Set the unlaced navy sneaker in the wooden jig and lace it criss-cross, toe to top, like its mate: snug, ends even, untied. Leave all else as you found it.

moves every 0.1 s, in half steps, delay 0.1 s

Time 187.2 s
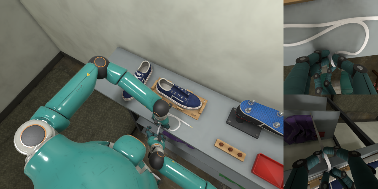C564 R499734298498575566410470531015t500483646i512492633m488538646e560688217 L505724309501600500573499432008t500513644i512488646m488488646e445635343

hold
Lt500500501i500499500m500499500
Lt500495498i500503499m500503499
L498498501t500493497i500506498m500505498
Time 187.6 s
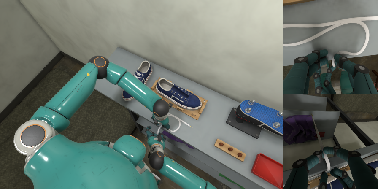C564 R499734298498575566410470531015t500483646i512492633m488538646e560688217 L505723309501600500573499432013t500516645i512486646m488486646e445635343

L498490501
L501474502500498500500t500496499
L500468500t500505503i500496502m500497502
L500472500m500496502
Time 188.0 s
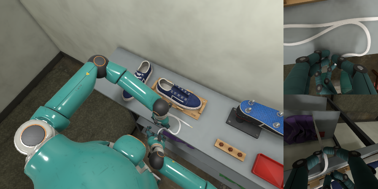C564 R499734299498575566410470531015t500483646i512492633m488538646e560688217 L505720309501600500574499433002t500509643i512491645m488490644e444633344

L500480500
hold
hold
hold
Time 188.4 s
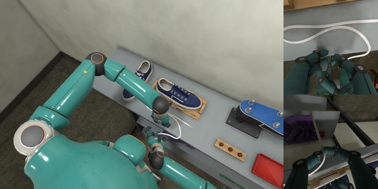C564 R499734299498575566410470531015t500483646i512492633m488538646e560688217 L505716309501600500574499433011t500515646i512486647m488486646e444631344

L502500499
hold
L500500500t500497499i500497499m500502500
Lt500497500i500495501
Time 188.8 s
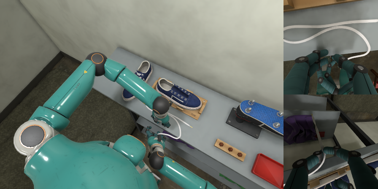C564 R499734299498575566410470531015t500483646i512492633m488538646e560688217 L505716309501600500574499433012t500515646i512486647m488486646e444631344

Li500494502
Lt500499500i500494501
Li500494501
Li500494501
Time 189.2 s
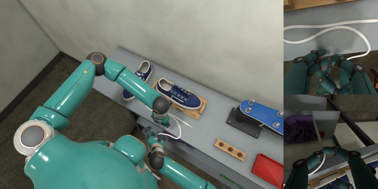C564 R499734299498575566410470531015t500483646i512492633m488538646e560688217 L505716309501600500574499433011t500512646i512480648m488488646e444631344

Li500494501
Li500494501
Li500494501
Li500494501
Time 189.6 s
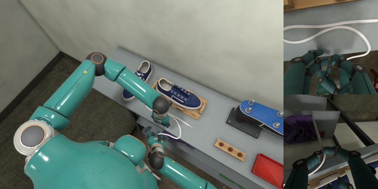C564 R499734299498575566410470531015t500483646i512492633m488538646e560688217 L505717309501600500574499433014t500512645i512473649m488488646e444631344

Li500494501
Li500494500
Li500494500
Li500494500
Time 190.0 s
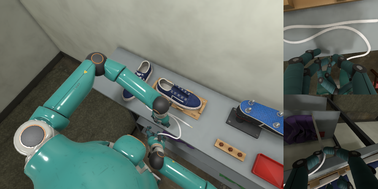C564 R499734299498575566410470531015t500483646i512492633m488538646e560688217 L505717309501600500574499433018t500512645i512466650m488488646e444631344

Li500493500
R502500499498500501500 L500498500i500493500
R505498492496498500500 L498490504i500493500
R509494485492496503500 L495480510i500493500
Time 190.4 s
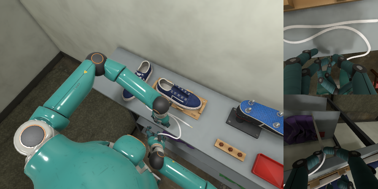C564 R499734298498575566410470531015t500483646i512492633m488538646e561688217 L505716309501600500574499433021t500512645i512459650m488488646e444631344

R515490476487494506500 L489468516i500493500
R523488469484492508500 L486456523i500493499
R531480463479490511500 L484442531i500493499
R539474461475488513500 L485438536500496500500i500493499
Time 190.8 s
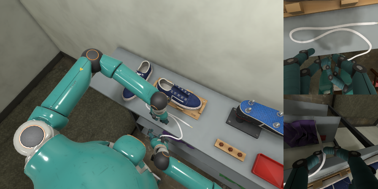C564 R503732292491581558410469530015t500483646i512492633m488538646e570680215 L503708313501600500574499433025t500512645i512451650m488488646e439624347

R546464464475486516500 L486438537499492498500i500493499
R551456465473484517500 L491444539499488498500i500493499
R556446472475484516500 L499454539499482498500i500493499
R558438480477486517500 L506468539500476496500
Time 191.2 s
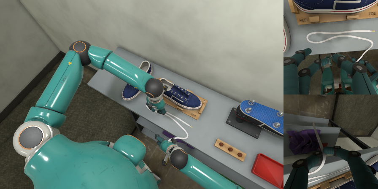C564 R512723284476589540411464527015t500483646i512492633m488538646e583659212 L500695322503600500578498438029t500512645i512443648m488488646e431617349

R559430484481488515500 L514480536498470494500i500496499e488486503
R559424488483490511500 L518488536500466493500i500497500
R558416494485492507500 L520494535500466493500
R554412499489496505500 L523494533498466494500i500498500
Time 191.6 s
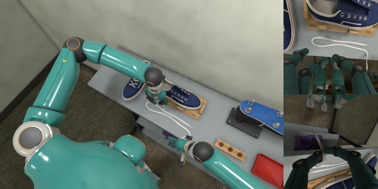C564 R525708280465590526412459525015t500483646i512492633m488538646e590637208 L503691330507600500590494457032t500512645i512438648m488488646e429616349

R550412504492498503500 L523494533497464492500i500498500
R548414508494500502500 L522494531497464492500i500497500
R542420514493504500500 L521496534497464492500
R534430516493510500500 L521496534497464492500i500498500
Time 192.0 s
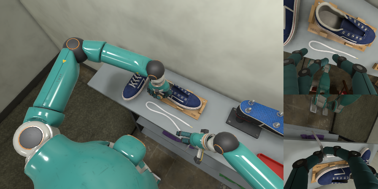C564 R535689281464591521413459527015t500483646i512492633m488538646e590625204 L508690337512599501598488483033t500512645i512435648m488488646e429616349

R526444519493516500500 L521494534497466492500i500497499
R519458519491520501500 L521494534496466490500
R512472519489526502500e499482517 L521496534495464492500
R508484521489532502500 L521496534495464492500
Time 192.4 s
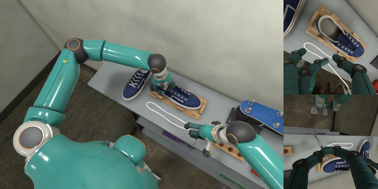C564 R540678285466592520417461540015t500483646i512492633m488538646e590620206 L513689344518598502598482509035t500512645i512432647m488488646e430618349

R504490521488534503500 L523494533495466492500i500499500
R501494521488534503500 L521494534495466492500
R501494521488534503500 L521492534495466492500
R503492519489536505500 L521494534492466491500i500499500
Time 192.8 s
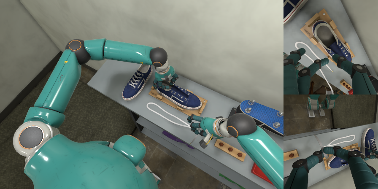C564 R541676289468593520429463560015t500483646i512492633m488538646e590620210 L517688351523597503592478532035t500512645i512431647m488488646e430618349

R503494519489536505500 L523496533492466491500
R501494521489534502500 L523496533492466491500
R501494521489534502500 L521494534492466491500i500499500
R501494521490536504500 L521494534492466491500
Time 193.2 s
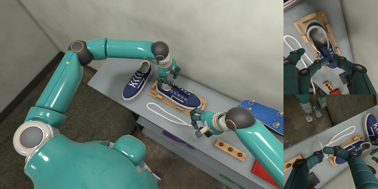C564 R542674294472594520451468581015t500483646i512492633m488538646e590619216 L523686359529596503577475559036t500512645i512430647m488488646e433620349

R503494519490536504500 L521498534492466491500i500499500
R503494519489536505500 L519504530491470494500i500499500
R501494521490536504500 L516512525493474493500i500499500
R501492521490536504500 L516516521494478494500i500499500
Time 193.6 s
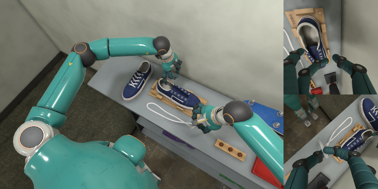C564 R542673298474594520477473594015t500483646i512492633m488538646e589619220 L527687366533594504560475577037t500512645i512429647m488488646e435623348

R501494521490536504500e496488519 L510518515495484496500
R503494519490536504500 L506518510498490497500
R503492519490536504500 L504518507499494498500
R501494521493536504500 L502518503
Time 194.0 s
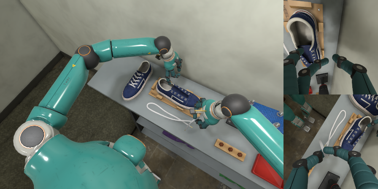C564 R543671303477595520504480598015t500483646i512492633m488538646e588617225 L529690369536593505550476583037t500512645i512428647m488488646e437625347

R501494521493536504500
R501494521492536503500
R501492521490536504500
R503494519492536505500 L500500500
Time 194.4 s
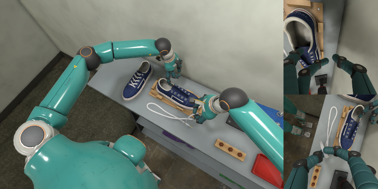C564 R543670307480596521530486594015t500483646i512492633m488538646e587616229 L529692369535593505550476584037t500512645i512428647m488488646e437626347

R503494519493536504500
R503494519492536503500
R501494521493536504500
R501494521495536503500
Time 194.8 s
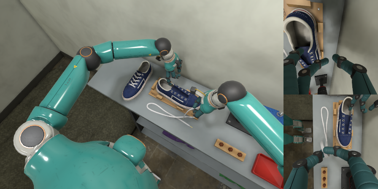C564 R544668311482596520552492585015t500483646i512492633m488538646e586615232 L529692369535593505550476584037t500512645i512428647m488488646e437626347

R501492521495536503500
R501492521493536504500e491488520
R501494521493536504500e491488520
R503494519495536503500e492490517
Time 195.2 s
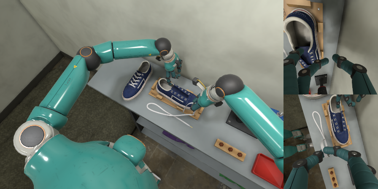C564 R544667316484597521576498565015t500483646i512492633m488538646e584613237 L529692369535593505550476583037t500512645i512428647m488488646e437626347

R503496519495536503500
R503496519495536503500
R501500521495536503500
R501498521496538505500
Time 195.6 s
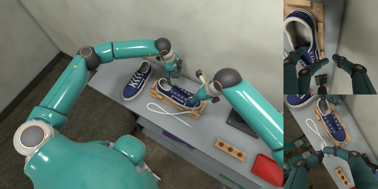C564 R545666320487597521591503542015t500483646i512492633m488538646e582612241 L529692369535593505550476583037t500512645i512428647m488488646e437626347

R501498521496538505500
R503500519495536503500
R503502519497536502500
R503502519498534504500
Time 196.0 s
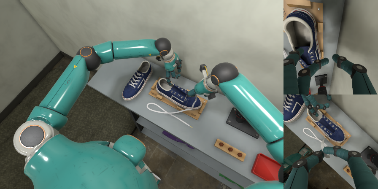C564 R545666324489597521598507519015t500483646i512492633m488538646e581612244 L529692369535593505550476583037t500512645i512428647m488488646e437626347

R501504516498530504500
R501506513497524502500
R500508512498518501500
R500508507498514501500
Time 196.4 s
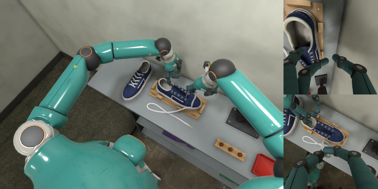C564 R546667328492598521599509496015t500483646i512492633m488538646e579612247 L529692369535593505550476583037t500512645i512428647m488488646e437626347

R500508504
R501508502500504500500
R500508500
hold
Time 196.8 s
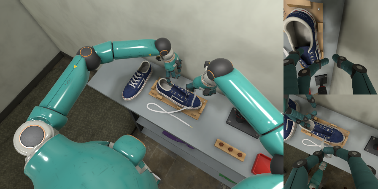C564 R546669329493598520599510489015t500483646i512492633m488538646e579613249 L529692369535593505550476583037t500512645i512428647m488488646e437626347

R500502500
hold
hold
hold
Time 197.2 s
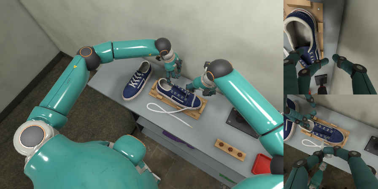C564 R546669329493598521599510489015t500483646i512492633m488538646e579613249 L529692369535593505550476583037t500512645i512428647m488488646e437626347

hold
hold
hold
hold
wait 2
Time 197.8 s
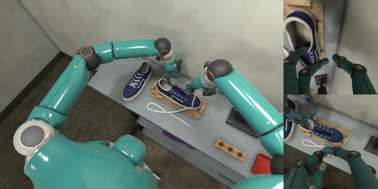C564 R546669329493598521599510489015t500483646i512492633m488538646e579613249 L529692369535593505550476584037t500512645i512428647m488488646e437626347

R501502497
hold
R501504497
hold
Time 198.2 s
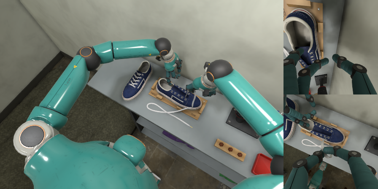C564 R546669328493598521599510489015t500483646i512492633m488538646e579613248 L529692369535593505550476583037t500512645i512428647m488488646e437626347

R501504497
R501504497
R501504497
R501502497e501494497
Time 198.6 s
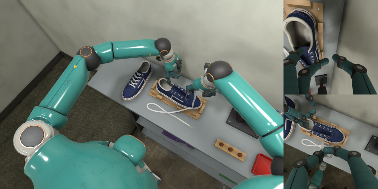C564 R546670328493598521599510489015t500483646i512492633m488538646e579614248 L529692369535593505550476583037t500512645i512428647m488488646e437626347

hold
R499500498
hold
R500500500
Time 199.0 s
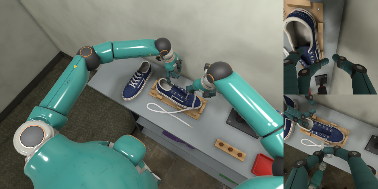C564 R546671327493598520599510489015t500483646i512492633m488538646e579613247 L529692369536593505550476583037t500512645i512428647m488488646e437626347

hold
hold
hold
hold
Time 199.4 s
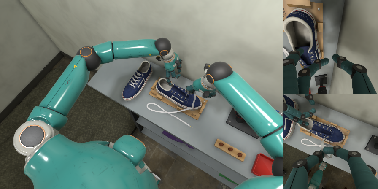C564 R546671328493598521599510489015t500483646i512492633m488538646e579613247 L529692369535593505550476583037t500512645i512428647m488488646e437626347

hold
R503502501
hold
R503502501
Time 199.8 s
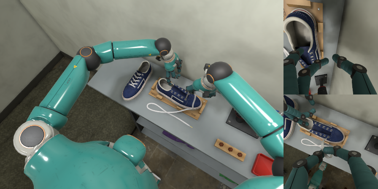C564 R546671328493598521599510489015t500483646i512492633m488538646e579613247 L529692369535593505550476583037t500512645i512428647m488488646e437626347

R503500501
R504502500
hold
hold
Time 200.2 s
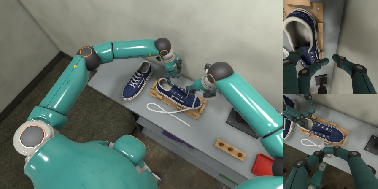C564 R547671328493598521599510489015t500483646i512492633m488538646e579613247 L529692369536593505550476583037t500512645i512428647m488488646e437626347

hold
hold
hold
hold
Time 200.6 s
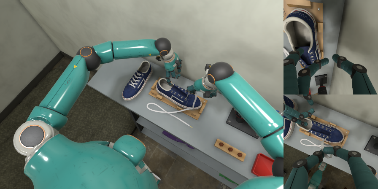C564 R547671328493598521599510489015t500483646i512492633m488538646e579613247 L529692369535593505550476583037t500512645i512428647m488488646e437626347

hold
L503504498
L507508496
L512516492
R500502500 L515522490
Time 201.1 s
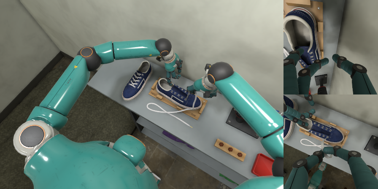C564 R547671328493598521599510489015t500483646i512492633m488538646e579613247 L530693369536593505550476584037t500512645i512428647m488488646e439627346

R500504500 L514524489
R500506500 L509522492
R500508500 L505522497
R500512500 L502522499
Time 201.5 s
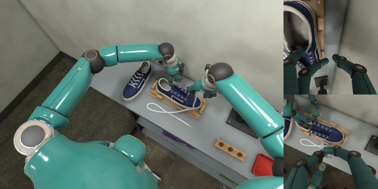C564 R547672328493598521599510489015t500483646i512492633m488538646e579613247 L533698367535593505550476584037t500512645i512428647m488488646e441629345

R501512502 L500518500
R499512503 L500516500
R500508500 L500512500
R500506500 L500510500
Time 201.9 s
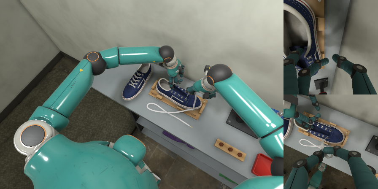C564 R547675328493598520599510489015t500483646i512492633m488538646e579615248 L533702367535593505550476584037t500512645i512428647m488488646e442632345

hold
R500502500
hold
hold
hold
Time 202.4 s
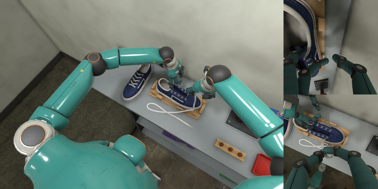C564 R547675328493598521599510489015t500483646i512492633m488538646e579615248 L533703367535593505550477584037t500512645i512428647m488488646e442632345

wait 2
R503502493497498499500
R505504485493496497500
R509508477490494495500
R511510472490492495500 Li500501501
R511514469493494497500
